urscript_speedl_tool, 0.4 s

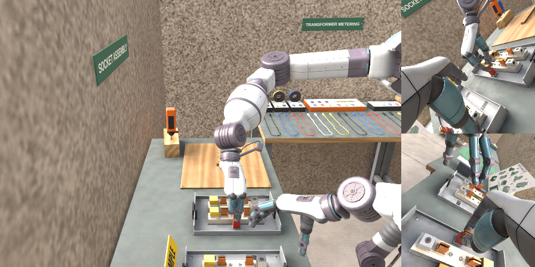R 105 674 862, 0 100 -3, -6 -3 -100, 0, tips 21 45 153, 24 70 155, 9 56 78. L 203 622 707, -31 95 6, 80 30 -52, 119, tips 21 14 152, 30 -130 154, 6 -130 154. Base. Camera 1592, -1 41 91, 100 1 0

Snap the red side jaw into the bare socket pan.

speedl(in_tool([0.000, -0.001, 0.009, -0.02, -0.02, 0.03]), a=5) # right
rq_move(254) # right
set_thumb([0.000, 0.000, 0.000]) # right
set_index([0.000, 0.000, 0.000]) # right
set_middle([0.000, 0.000, 0.000]) # right
speedl(in_tool([0.000, 0.000, 0.000, 0.00, 0.00, 0.00]), a=5) # left
rq_move(0) # left
set_thumb([0.000, 0.000, 0.000]) # left
set_index([0.000, 0.000, 0.000]) # left
set_middle([0.000, 0.000, 0.000]) # left
set_base([0.000, 0.000, 0.000])
